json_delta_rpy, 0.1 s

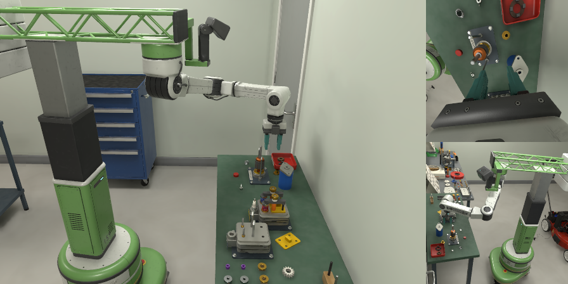R 751 187 180, 0 0 -100, 99 14 0, 44. Base. Camera 694 -1088 807, -15 89 -44, 99 17 0

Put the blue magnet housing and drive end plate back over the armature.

{"arm": {"position": {"x": 12.3, "y": -7.1, "z": -6.5}, "rotation": {"roll": 0.0, "pitch": 0.2, "yaw": 0.0}, "grip": 0.80}}
